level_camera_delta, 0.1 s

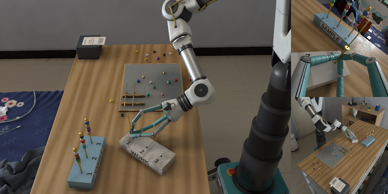R -74 862 777, -85 49 -18, -21 0 98, 2, tips 0 -8 200, 5 5 199, -5 5 199. Base. Camera 1729, -2 66 75, 100 4 0

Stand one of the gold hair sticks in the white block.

R499503500502500489498t500508498i494494498m505495498
